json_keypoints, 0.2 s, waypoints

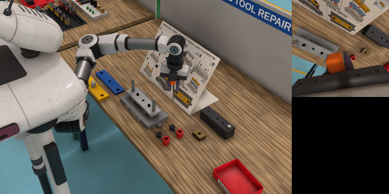R 724 14 173, 0 1 -100, 66 -75 0, 21. Base. Camera -26 -871 1140, 42 62 -66, 82 -57 -1
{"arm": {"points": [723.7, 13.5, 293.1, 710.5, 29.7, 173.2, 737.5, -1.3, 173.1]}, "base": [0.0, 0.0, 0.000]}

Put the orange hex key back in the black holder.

{"arm": {"points": [763.4, -28.2, 283.5, 760.3, -18.5, 163.5, 769.1, -36.5, 163.5]}}
